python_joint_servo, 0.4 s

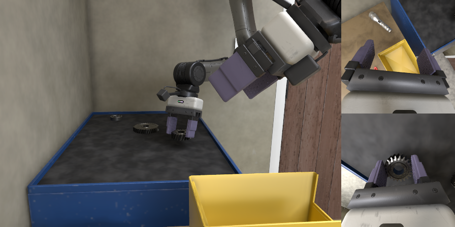R joints -14 -10 -11 100 -7 -72 162, 345 -83 44, 26 13 -96, 44 -90 0, 54. L joints 9 21 7 98 63 -84 113, 509 293 237, 38 -64 -67, -90 -41 -12, 94. Torso joints 715. Base. Camera 804 576 290, -53 -82 -23, -84 54 0
right.servo_j([-0.245, -0.176, -0.196, 1.754, -0.129, -1.261, 2.825])
right.gripper.move(0.054)
left.servo_j([0.165, 0.369, 0.115, 1.704, 1.092, -1.466, 1.974])
left.gripper.move(0.094)
torso.move(0.715)
base.move(0.000, 0.000, 0.000)

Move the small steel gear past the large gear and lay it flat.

right.servo_j([-0.199, -0.186, -0.252, 1.639, -0.135, -1.204, 2.820])
right.gripper.move(0.044)
